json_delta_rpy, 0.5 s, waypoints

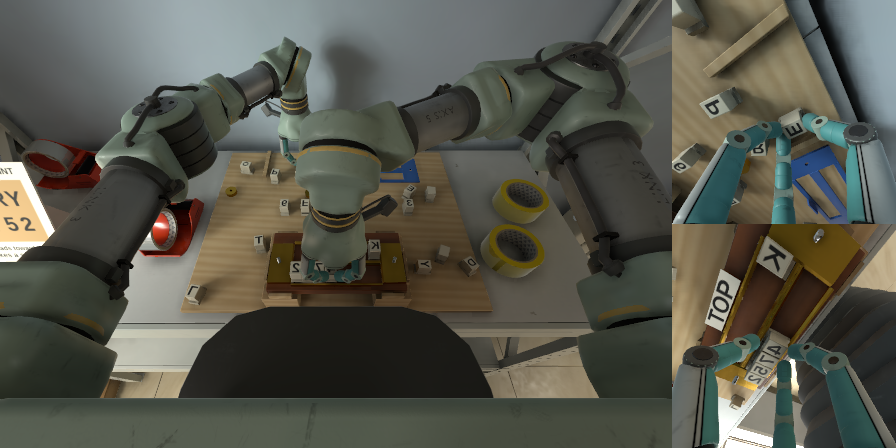R 300 7 1008, -2 4 -100, -100 -2 2, 29, tips 0 -39 147, 12 7 147, -12 7 147. L 657 91 933, 0 1 -100, 100 -4 0, 18, tips 0 32 146, 8 -6 147, -8 -5 147. Base. Head 0 54. Camera 100 0 1418, 58 0 -81, 0 -100 0

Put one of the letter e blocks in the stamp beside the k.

{"right": {"position": {"x": 77.9, "y": -58.3, "z": 12.3}, "rotation": {"roll": -0.7, "pitch": -0.3, "yaw": 35.5}, "thumb": {"thumb_x": 0.0, "thumb_y": 0.1, "thumb_z": 0.0}, "index": {"index_x": -0.2, "index_y": -0.1, "index_z": 0.0}, "middle": {"middle_x": -0.8, "middle_y": 0.5, "middle_z": -0.5}}, "left": {"position": {"x": 0.3, "y": -0.4, "z": 0.7}, "grip": 0.02, "thumb": {"thumb_x": 0.0, "thumb_y": -7.8, "thumb_z": -2.1}, "index": {"index_x": -4.8, "index_y": 5.0, "index_z": -2.9}, "middle": {"middle_x": 4.2, "middle_y": 4.9, "middle_z": -2.8}}, "base": {"forward": 0.0, "left": 0.1, "turn_left": 0.0}}
